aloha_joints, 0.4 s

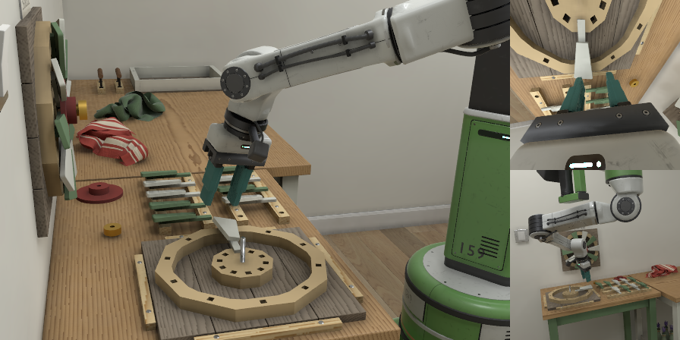R joints -31 85 111 101 -80 -53 40, 755 -202 102, 10 -28 -96, 91 -35 20, 41. Torso joints 479. Base. Camera 1448 436 483, -73 -60 -33, -64 77 2
[-0.541, 1.488, 1.945, 1.758, -1.393, -0.920, 0.691, 0.44, 0.479, 0.000, 0.000, 0.000]

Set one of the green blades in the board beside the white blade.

[-0.324, 1.438, 1.821, 1.758, -1.147, -1.215, -0.255, 0.46, 0.478, 0.000, 0.000, 0.000]
